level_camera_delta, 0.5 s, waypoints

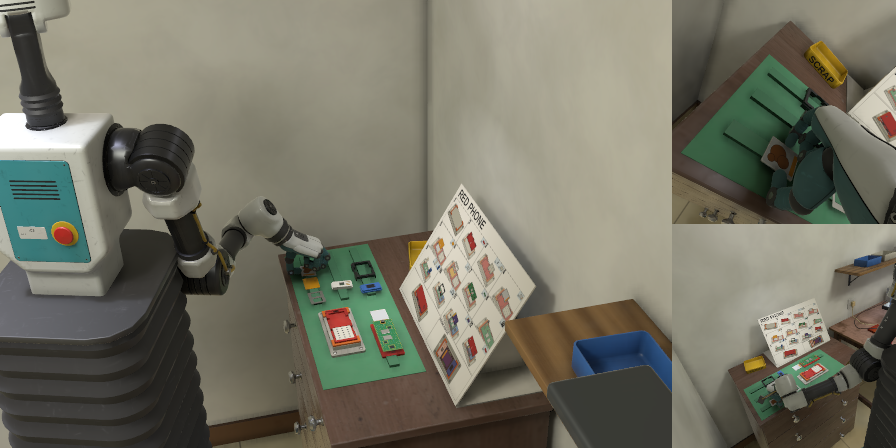R -133 1193 1787, 1 100 0, 98 -1 21, 19, tips 17 23 107, 17 69 108, 6 45 64, -10 42 58, -21 41 53. Base. Camera 1196, -3 51 86, 100 5 0

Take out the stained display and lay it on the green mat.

R500501499500501500509t499494500i499507500m500499506r500498504l500498503 B500500500
